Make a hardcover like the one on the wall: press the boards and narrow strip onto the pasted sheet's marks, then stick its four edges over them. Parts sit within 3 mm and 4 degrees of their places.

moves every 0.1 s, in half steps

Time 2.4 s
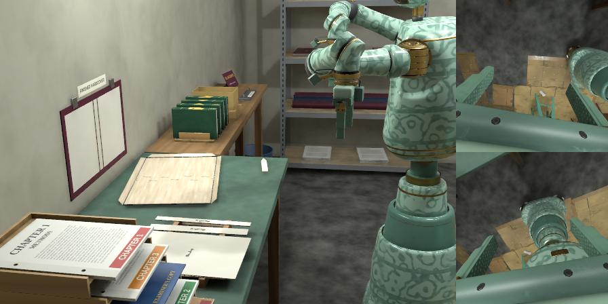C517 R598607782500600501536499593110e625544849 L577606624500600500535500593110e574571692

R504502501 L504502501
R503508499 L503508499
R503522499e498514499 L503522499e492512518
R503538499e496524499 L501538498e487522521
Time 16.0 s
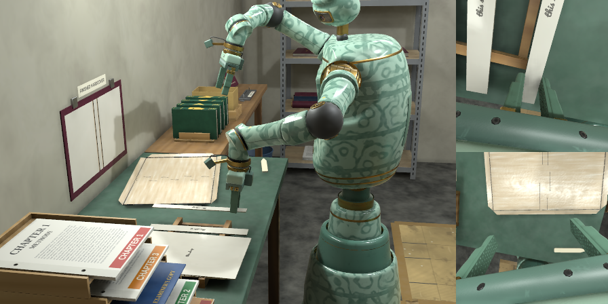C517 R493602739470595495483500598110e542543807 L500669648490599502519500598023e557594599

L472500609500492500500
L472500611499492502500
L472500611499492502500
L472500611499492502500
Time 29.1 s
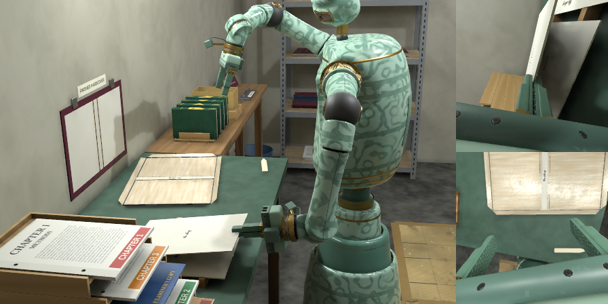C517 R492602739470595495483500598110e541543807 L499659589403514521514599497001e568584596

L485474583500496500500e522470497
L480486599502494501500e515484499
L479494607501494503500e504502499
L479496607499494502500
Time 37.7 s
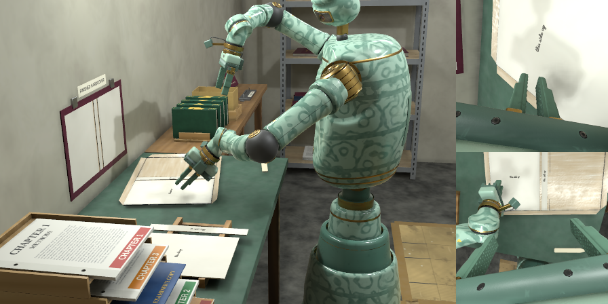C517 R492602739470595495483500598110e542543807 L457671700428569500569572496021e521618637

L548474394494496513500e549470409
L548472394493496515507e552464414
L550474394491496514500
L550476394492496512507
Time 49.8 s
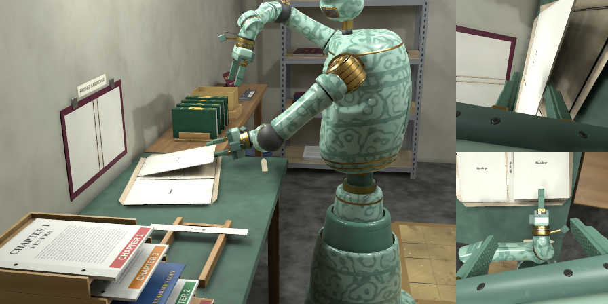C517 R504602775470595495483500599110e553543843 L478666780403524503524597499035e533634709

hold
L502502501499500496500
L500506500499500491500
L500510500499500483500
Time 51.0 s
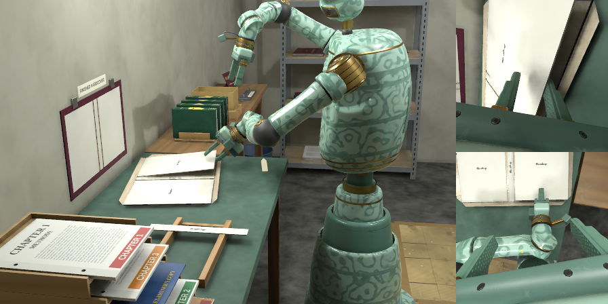C517 R504602775470595495483500599110e553543843 L479675780425566503566575498036e530629708

L503508499500500487500
L506502500500500494500
L511498499
L513496500
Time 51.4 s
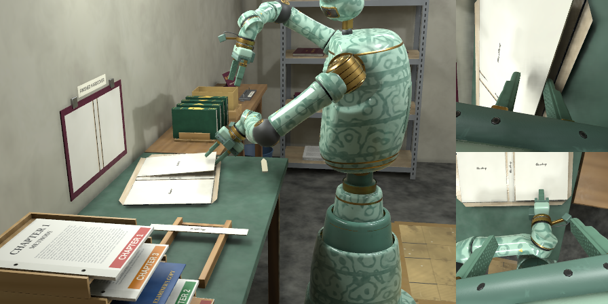C517 R504602775470595495483500599110e553543843 L480676780428569503569572497035e529629708

L513496498
L515492499
L519488500
L517484499
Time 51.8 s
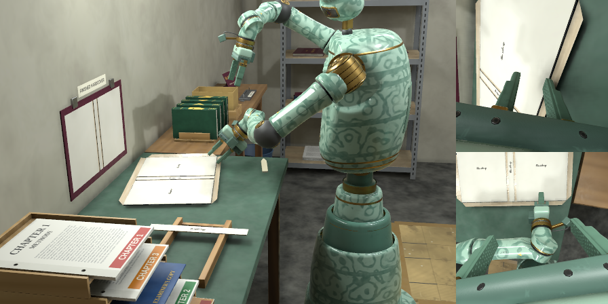C517 R504602775470595495483500598110e553543843 L483674780428569503569572497035e530630707

L513482498e497496497
L507488498
hold
L502498501
hold
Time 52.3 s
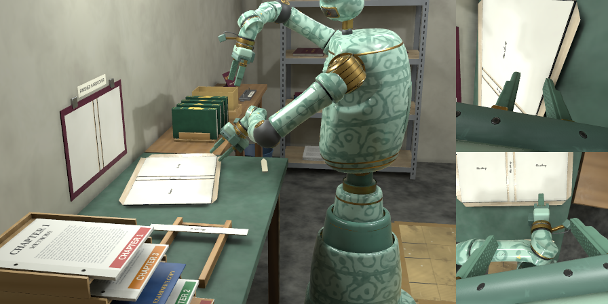C517 R504602775470595495483500599110e553543843 L484672780428569503569572497035e530630707

hold
L487490500501500498497
L470482501
L442492502499500496489
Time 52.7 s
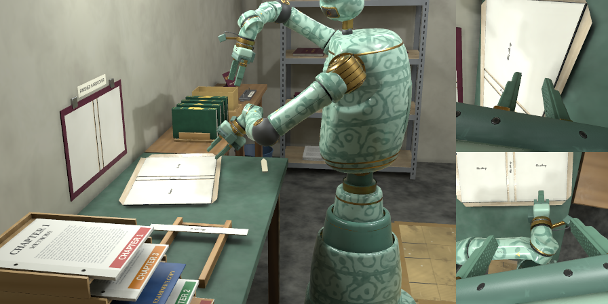C517 R504602775470595495483500599110e553543843 L480670780428570503570572498022e529628707

L421512503500500494478
L410520504500500494500
L410520504500500494489
L415520503
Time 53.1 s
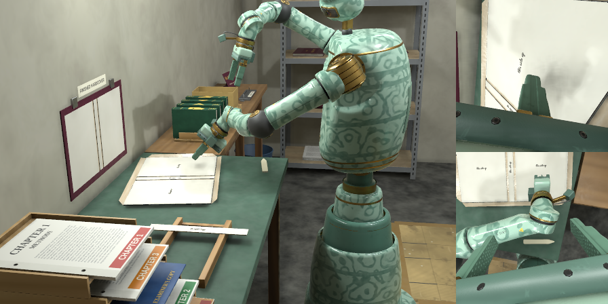C517 R504602775470595495483500599110e553543843 L462675781432573502573568498000e526623712

L423522504501502496500
L449522502
L475520500501502498500
L494520500
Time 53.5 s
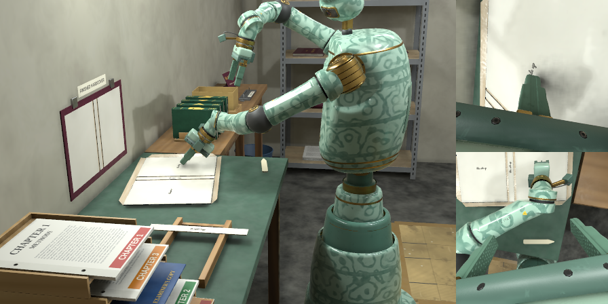C517 R504602775470595495483500599110e553543843 L452679781433575503574567497000e525621719

L500516500500500500500
L502510501
hold
hold
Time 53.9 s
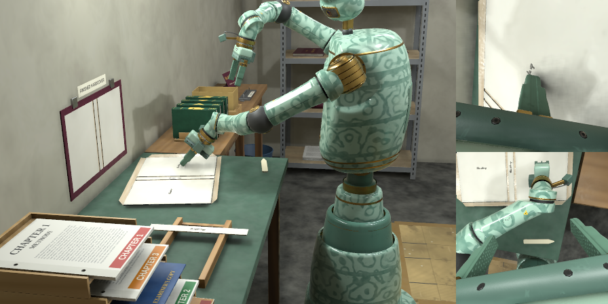C517 R504602775470595495483500598110e553543843 L452680781433574503574567497000e525621720

L504488506503500499500e492490497
L510474516504500499500
L522470543511500499500
L537480571515500499500
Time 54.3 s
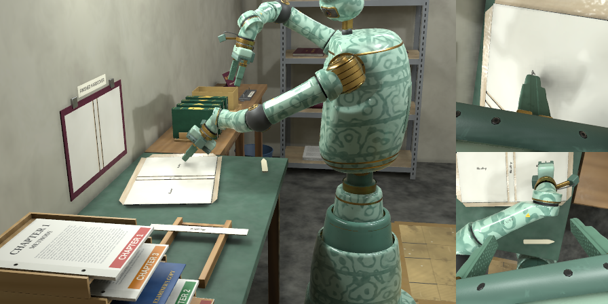C517 R504602775470595495483500599110e553543843 L455676787433574507575567501000e524620720

L548488590520500498500
L551492595522500499500
L549494592523500499500
L548494590521500501500
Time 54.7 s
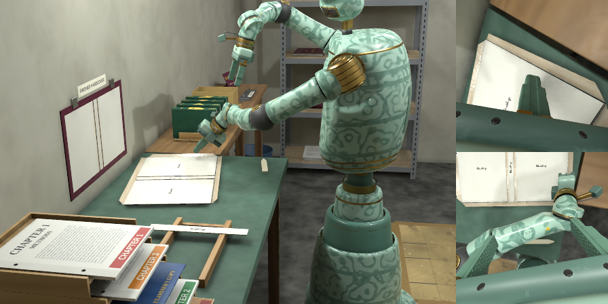C517 R504602775470595495483500599110e553543843 L465675807434573518575565511000e528622730

L542500577515500501500e519500551
L534510562508500501500e518498548
L520520536
L508526513
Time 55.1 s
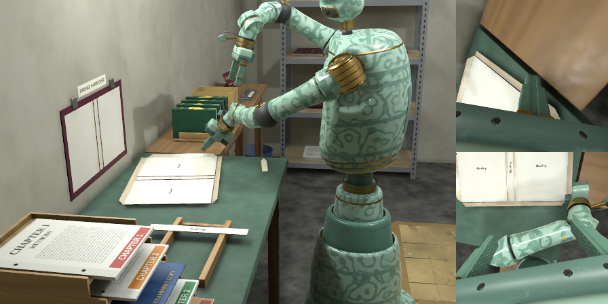C517 R504602775470595495483500599110e553544843 L471678818434572521575565515000e532622739

L503520497
L501512490
L501506485
L500502481
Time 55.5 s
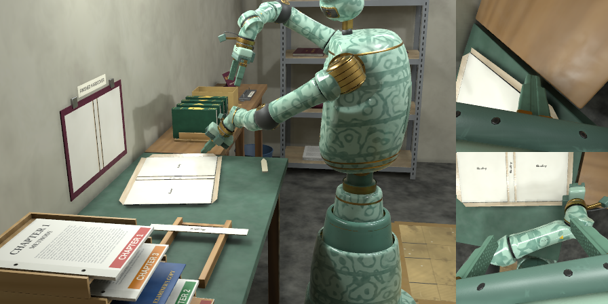C517 R504602775470595495483500599110e553543843 L471680816434572522575565514000e533624738

L500496481
L499490483
L499488483
L498488480
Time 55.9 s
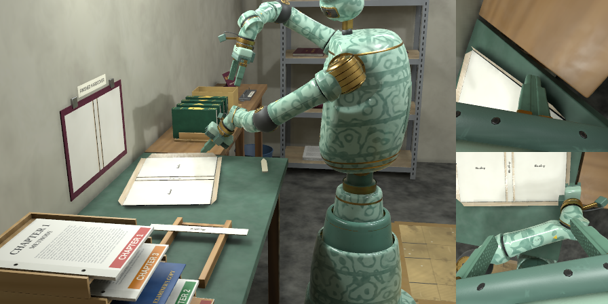C517 R504602775470595495483500599110e553543843 L471678812434572522575565514000e531625734

L499490478
L499494477
L501500479
L501504479
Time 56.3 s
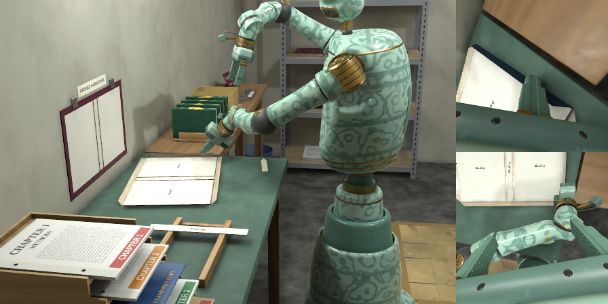C517 R504602775470595495483500598110e553543843 L471678808434572522575565514000e530625729

L501508484
L499510489
L501512496
L501510498
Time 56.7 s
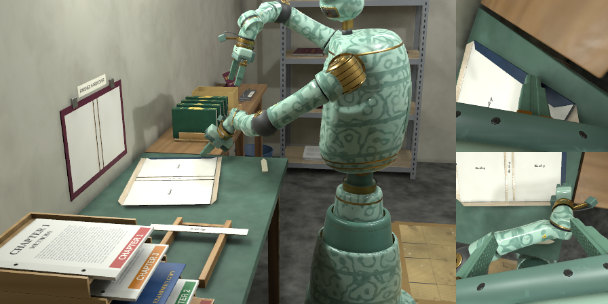C517 R504602775470595495483500599110e553543843 L471680806434572522575565514000e530626726

L502508501
hold
hold
L503488492499500497500
L508472477497500495511
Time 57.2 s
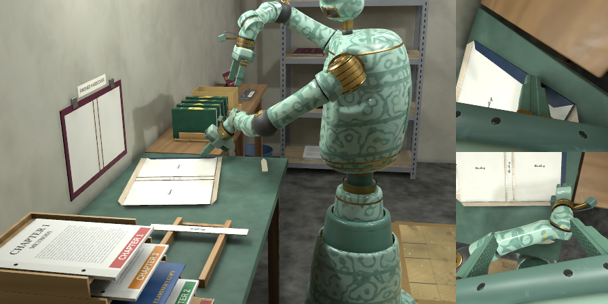C517 R504602775470595495483500598110e553544843 L471679805434572521575565514000e530627726

L516470444492500493500e483490444
L526482414487502489514
L531490394483502488500
L534494391482502485510
